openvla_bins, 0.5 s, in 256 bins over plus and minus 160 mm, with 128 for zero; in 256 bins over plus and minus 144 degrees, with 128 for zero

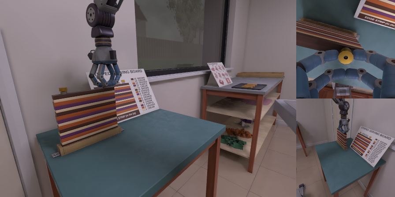R -160 -47 577, 4 97 22, 50 -21 84, 21, tips 19 -18 131, 18 19 132, -18 6 128, -18 -8 128. Base. Camera 1132, -4 -97 -23

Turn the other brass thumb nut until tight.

128 128 128 128 128 128 77 128 122 128 128 136 127 128 142 130 128 116 130 128 128 128
